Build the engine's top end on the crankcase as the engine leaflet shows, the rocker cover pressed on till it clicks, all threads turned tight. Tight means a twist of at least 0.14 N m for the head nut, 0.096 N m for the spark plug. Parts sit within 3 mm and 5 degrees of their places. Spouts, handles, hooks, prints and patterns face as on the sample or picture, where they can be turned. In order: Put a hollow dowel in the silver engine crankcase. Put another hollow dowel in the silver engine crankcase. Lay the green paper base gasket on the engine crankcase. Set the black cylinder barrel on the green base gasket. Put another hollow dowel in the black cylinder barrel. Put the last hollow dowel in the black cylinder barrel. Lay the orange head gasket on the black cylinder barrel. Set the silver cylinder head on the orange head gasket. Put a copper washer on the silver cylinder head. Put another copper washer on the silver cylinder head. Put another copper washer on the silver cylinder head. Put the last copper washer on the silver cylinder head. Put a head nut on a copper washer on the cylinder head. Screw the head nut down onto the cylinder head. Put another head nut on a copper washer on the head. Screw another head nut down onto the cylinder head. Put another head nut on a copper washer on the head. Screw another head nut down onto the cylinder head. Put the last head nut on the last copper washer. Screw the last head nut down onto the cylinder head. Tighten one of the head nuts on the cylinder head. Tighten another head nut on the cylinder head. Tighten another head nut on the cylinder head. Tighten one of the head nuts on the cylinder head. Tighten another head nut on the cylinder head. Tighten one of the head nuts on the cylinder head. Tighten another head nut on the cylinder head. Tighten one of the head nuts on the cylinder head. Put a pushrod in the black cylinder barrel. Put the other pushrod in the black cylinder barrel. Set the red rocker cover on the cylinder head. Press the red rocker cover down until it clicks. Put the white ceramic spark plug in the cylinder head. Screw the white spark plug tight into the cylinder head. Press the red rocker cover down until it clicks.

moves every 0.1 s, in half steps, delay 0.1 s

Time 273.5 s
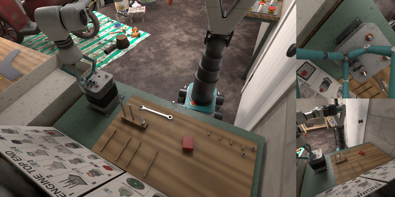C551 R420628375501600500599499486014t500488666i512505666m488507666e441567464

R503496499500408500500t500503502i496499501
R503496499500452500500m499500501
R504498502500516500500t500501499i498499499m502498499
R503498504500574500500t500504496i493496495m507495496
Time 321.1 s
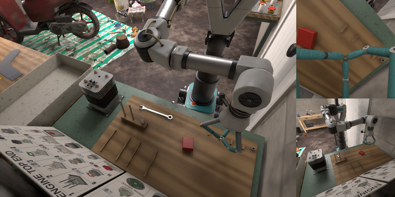C551 R555650314500600500596500471010t500489667i509505667m490506667e493586382

R413470540500488500500
R413470540500488500500
R413470540502490501500
R413470540502490501500
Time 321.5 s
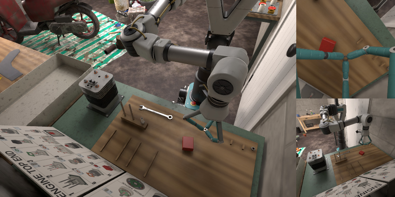C551 R541646321500600499597500477010t500489667i509505667m490506667e480584390

R413468540502490501500
R413468540500488500500
R413470540500488500500e438476558
R413470540502490501500
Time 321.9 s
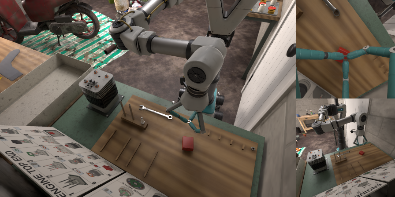C551 R526641327500600500599500483010t500489667i509505667m490506667e470582399

R414470539502490501500
R414470539502490501500
R413470540502488501500
R413468540502488501500
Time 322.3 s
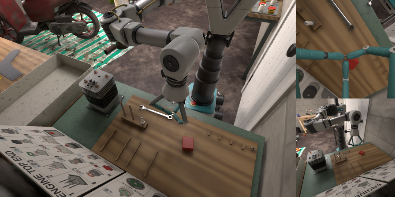C551 R512637333500600500599500489010t500489667i509505667m490506667e460578408

R413468540500488500500
R414468539500490500500t500503498m503498499
R413470540499490502500
R414470539499490502500
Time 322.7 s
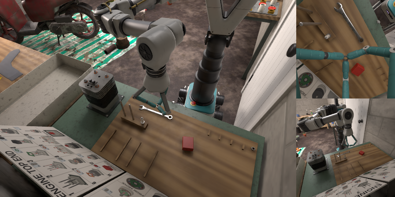C551 R497632340500600500600500496010t500489667i509505667m490506667e453575419

R413470540502490501500
R413468540500488500500t500501501i498499499m502499499
R413468540500488500500t500498503i502502502m498501502e473474565
R413470540500488500500m498501502
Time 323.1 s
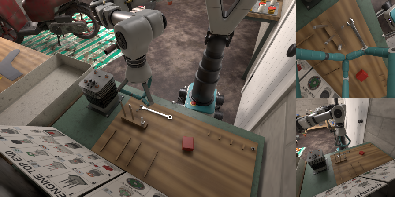C551 R483627346500600500600500501003t500492665i507504666m493504666e448572430

R413470540500490500500
R417470538499490502500i501500500
R440476528
R468486517
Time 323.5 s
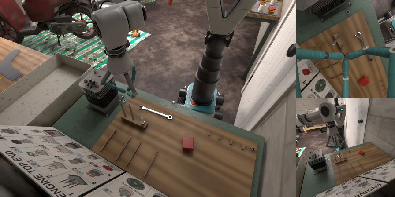C551 R468623353500600500600500508008t500490668i509505668m491505668e444568440

R492494507502498501500
hold
hold
hold
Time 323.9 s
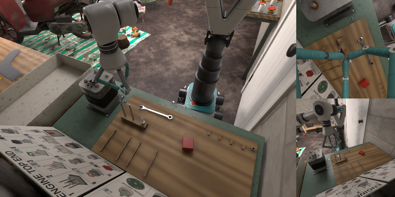C551 R464622355500600500600500510008t500490668i509505667m491505668e444567442

R502480505500502500500
R501464512499506502500t500498500i502501500m497502500
R495462531502518505500t500492500i507504500m493504500
R489474551503532508500t500487500i512507500m488507500
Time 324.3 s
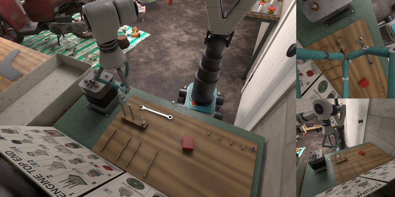C551 R464620355500600500600500509009t500489668i509505667m491505668e444567443

R485488567503542511500t500484500i514508500m486508500
R484498573503546511500i510506500
R483506575502548513500
R483512575502548513500
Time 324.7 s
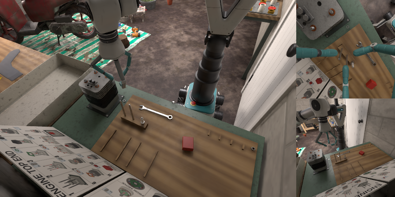C551 R461617364495600502599505489043t500472668i524514667m476514668e442565449

R483522575502548513500
R483532575501546512500
R484554569500544513500
R486574561501538512500
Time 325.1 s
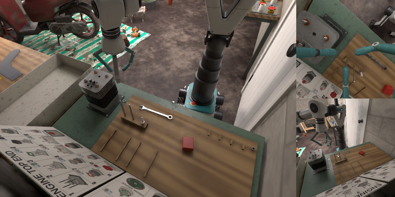C551 R458620376489599505592512463046t500471668i525515667m475515668e441565460

R491594543500528509500
R496606525
R500614513
R502614505
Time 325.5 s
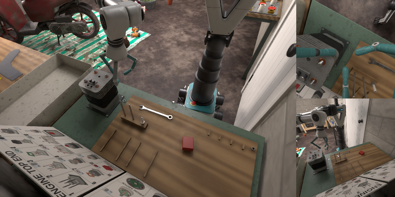C551 R455634384485599507583517447046t500471668i525515667m475515668e441567467

R503616504
R504612502e503522495
R504596502
R504574502
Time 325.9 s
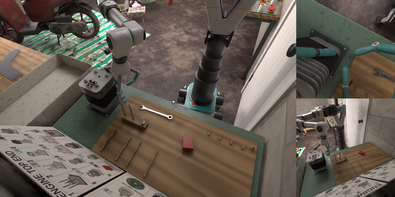C551 R455653385484598508583517447046t500471668i525515667m475515668e442571467

R502546501
hold
hold
hold
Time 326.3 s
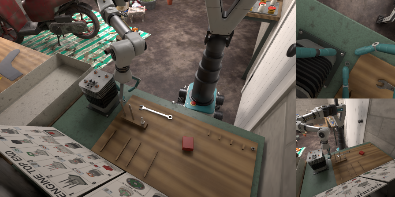C551 R455663385484599507583517447046t500471668i525515667m475515668e442573466

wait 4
R503496499
hold
hold
R504506502
R504516502
R502526501
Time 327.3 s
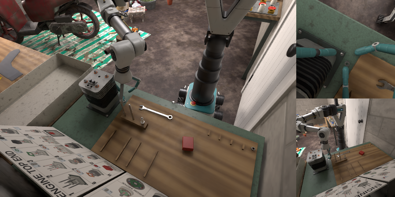C551 R455664385484599507583517447046t500471668i525515667m475515668e442573466

R502528501
R502520501
R504510502
R505502507
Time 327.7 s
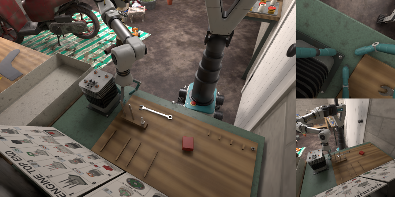C551 R455668385484599507583517447046t500471668i525515667m475515668e442575466

R508498515
R511498522
R511498526
R511498526
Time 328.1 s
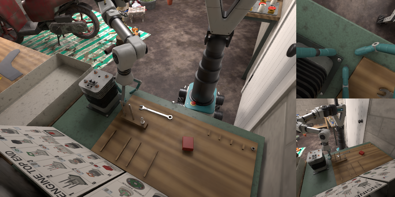C551 R456669387484599507583517447046t500471668i525515667m475514668e442575467

R513498527
R513498527
R513498527
R511498526
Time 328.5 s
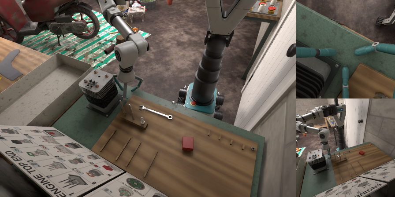C551 R458669391484599507583517447046t500471668i525515667m474514668e442573470

R511498526
R511498526
R511498526
R512498529
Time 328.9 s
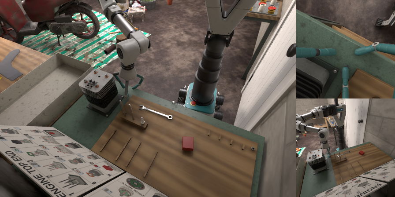C551 R459669395484599507583517447046t500471668i525515667m474514668e442572473

R513498527
R511498526m500501500
R510498523
hold
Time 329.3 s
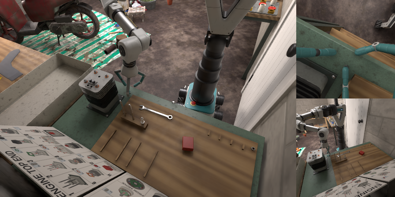C551 R461669399484599507583517447046t500471668i525515667m474515668e443570477

R506496510
R504484505500502500500
R503470499498504499500
R501460489496512495500
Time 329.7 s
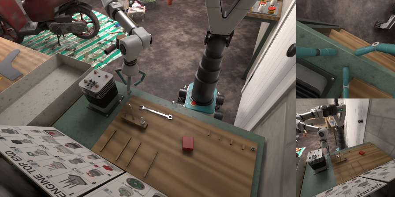C551 R461668401484599507583517446046t500471668i525515667m475515668e443570478

R501460480492522489500t500503500i498499500m502498500
R500466473490532484500t500509500i493496500m507495500
R501472469487534482500t500505500i497498500m503498500
R501478471489534483500t500507497i492495497m508496497
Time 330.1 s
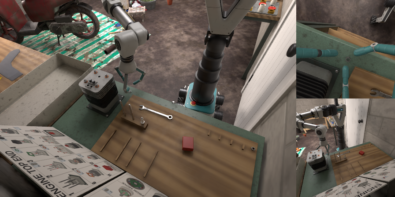C551 R462662398491599504576510436036t500477668i521512667m479512668e443567480

R502482474490528484500t500502500i498499500m502499500
R502488483495520488500t500505501i496498501m504498501
Rt500500501i499500501m501499501
Rt500510494i487493494m513493494
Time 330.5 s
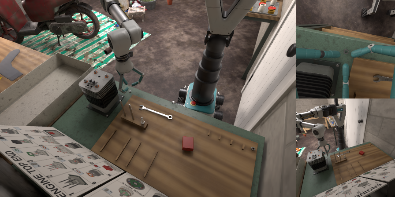C551 R462660393500600500566500425027t500481668i517510667m483510667e443566480

R502496501t500501500i498499500m502499500
Rt500506498i494496498m506497498
Rt500496503i505503503m495503503
R504502502499494502500
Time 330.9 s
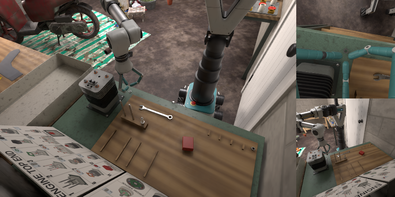C551 R462660393500600500565500424013t500487665i511506665m489507665e443566480

R504510502499486502500t500496502m496502502
R504520502499476502500i502501501
R503528499500468500500
R503536499500468500500
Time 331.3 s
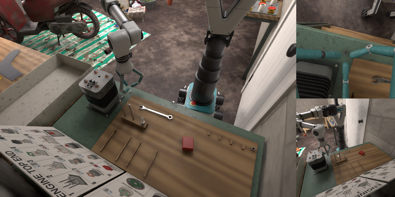C551 R462662393500600500571500430022t500483667i515509667m485509667e443566480

R503542499500476500500
R504542502
R502534501
R502524501
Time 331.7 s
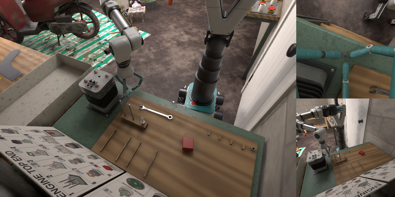C551 R462669393500600500580500440022t500483667i515509667m485509667e443568479

hold
hold
hold
Rt500501501i498499500m502499500
Rt500504501i496497500m504497500
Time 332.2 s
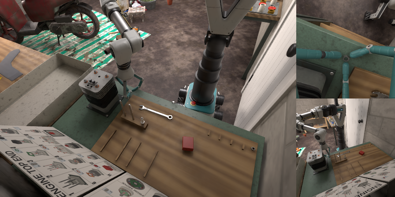C551 R462671393500600500580500440022t500483666i515509667m485509667e443569478

hold
Rt500504501i496498500m504498500
Rt500500501i499500500m501500500
Rt500502499i496498498m504498498
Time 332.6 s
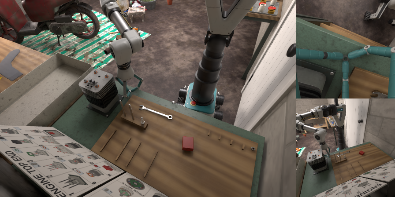C551 R462671393500600500580500440012t500488666i511506667m490506667e443569478

Ri497498498m503498498
hold
hold
R504494502
R504490502
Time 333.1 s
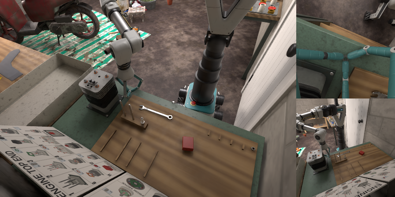C551 R462671393500600500580500440010t500488665i510506666m490505666e443569478

R504484502
R502480501
R502478501
R503480499
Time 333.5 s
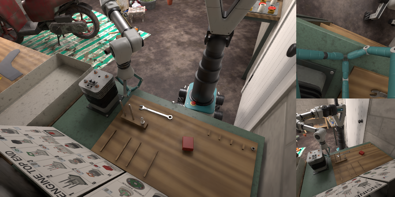C551 R462670393500600500580500440010t500488666i510505666m490505666e443569479

hold
hold
hold
hold
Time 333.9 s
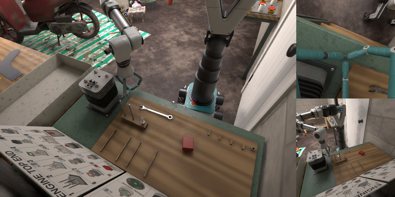C551 R462667393500600500580500440010t500488666i510505666m490505666e443568479

R504488502
R504476502
R502456501
R502438501
R502418501
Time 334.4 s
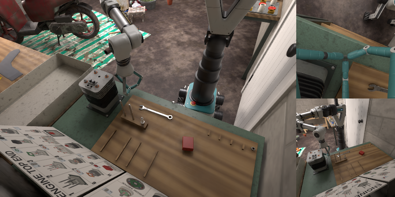C551 R462665393500600500580500440010t500488666i510505666m490505666e443567480

R504406502
R500398500502498501500
R499396497502494501500
R492398489502486501500
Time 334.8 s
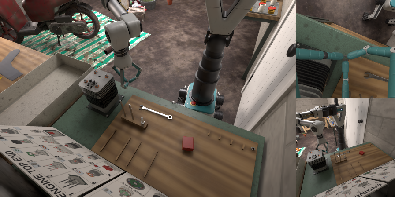C551 R462651393500600500580500440010t500488666i510505666m490505666e443564482

R484400483502478501500
R475406475502470501500
R467410467502462501500
R462418460502456501500
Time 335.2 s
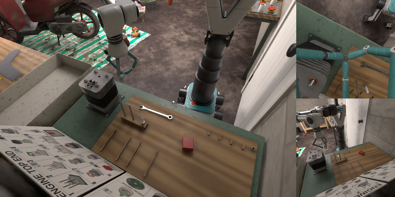C551 R460635391499600500586501449010t500488666i510505666m490505666e443562480

R457424457502452501500t500502499e494498456
R456434454502452501500
R453440453502450501500
R450450449502450501500
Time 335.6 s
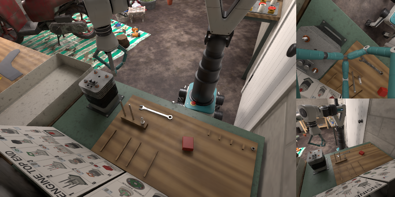C551 R452623384499600501596501472010t500488666i510505666m490505666e442562473

R446458444502450501500
R442466443502450501500
R442474443501452503500
R449494451501458503500
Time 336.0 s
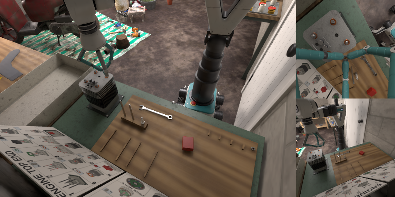C551 R443616375499600502600501500010t500488666i510505666m490505666e441563463

R460514461499466502500
R475526475499478502500
R489528487499488502500
R497518496
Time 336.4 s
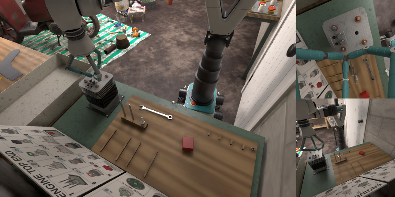C551 R436617368499600502598501520010t500488666i510505666m490505666e441565456

hold
hold
hold
hold
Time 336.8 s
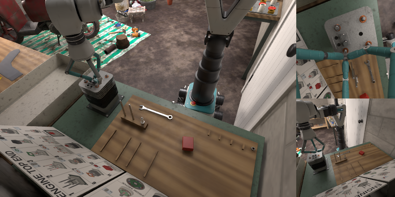C551 R435619367498600502597502522010t500488666i510505666m490505666e442566456

R504504502
R502512501
R502522501499500502500
R503528499
R504528500
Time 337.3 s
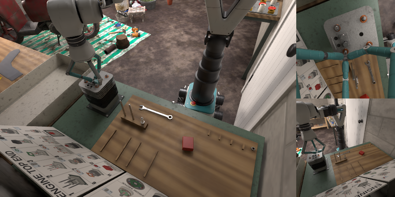C551 R435621367498600502597502522010t500488666i510505666m490505666e442566456

R504524500499500502500
R502516501
hold
R503502499
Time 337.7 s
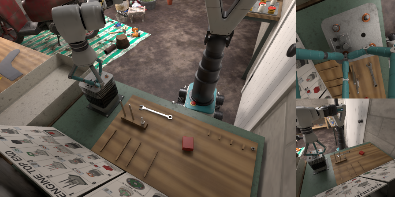C551 R435626367497600501597503522010t500488666i510505666m490505666e442567457

R504500500
R505500503
R504500505
hold
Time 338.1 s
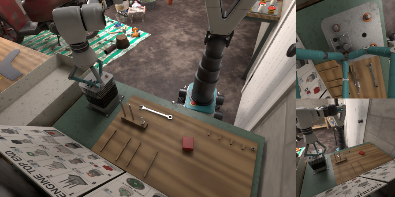C551 R435627367497600501597503522010t500488666i510505666m490505666e442567457

R501500503
hold
R502500501
hold
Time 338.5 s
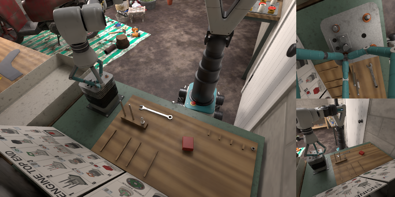C551 R435627367497600501597503522010t500488666i510505666m490505666e442568457

R504500500
R504502500499500497500
R502504501498500495500i499498500m502499500
R501502503497500494500t500501500i499499500m501500500
